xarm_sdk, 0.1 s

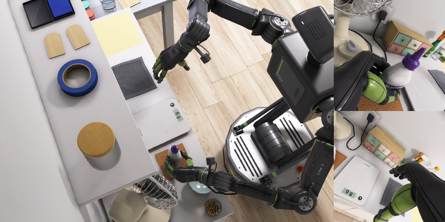R 509 -182 262, 0 0 -100, 100 0 0, 96, tips 15 -12 123, 21 106 124, 4 106 125, -13 107 122, -28 104 102. L 615 59 75, 3 -90 -42, -100 -4 0, 40, tips 15 -17 124, 21 -71 126, 4 -73 126, -12 -72 122, -27 -67 109. Camera 794 542 1568, -14 -41 -90, -92 40 -4
right.set_servo_cartesian([508.8, -181.9, 261.7, -179.8, 0.0, 90.0])
right.set_gripper_position(850)
right.move_thumb(14.9, -12.0, 123.1)
right.move_index(21.1, 105.6, 124.3)
right.move_middle(3.9, 106.3, 125.3)
right.move_ring(-12.6, 106.7, 121.6)
right.move_little(-28.2, 104.3, 102.2)
left.set_servo_cartesian([614.5, 58.7, 75.1, 179.4, -64.9, -87.3])
left.set_gripper_position(356)
left.move_thumb(14.9, -16.7, 124.5)
left.move_index(20.8, -70.5, 126.0)
left.move_middle(3.7, -73.3, 125.6)
left.move_ring(-12.3, -72.2, 121.8)
left.move_little(-27.5, -66.7, 109.4)

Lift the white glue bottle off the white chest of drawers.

right.set_servo_cartesian([509.0, -181.9, 261.6, -179.9, 0.0, 90.0])
right.move_index(22.1, 105.6, 124.3)
right.move_middle(4.9, 106.3, 125.3)
right.move_ring(-12.6, 81.7, 121.6)
right.move_little(-27.2, 94.3, 107.2)
left.set_servo_cartesian([614.6, 58.8, 75.0, 179.3, -64.9, -87.2])
left.set_gripper_position(206)
left.move_thumb(15.0, -23.8, 123.4)
left.move_index(20.8, -68.7, 124.9)
left.move_middle(4.5, -71.5, 124.5)
left.move_ring(-12.3, -71.6, 121.8)
left.move_little(-27.5, -67.8, 109.4)
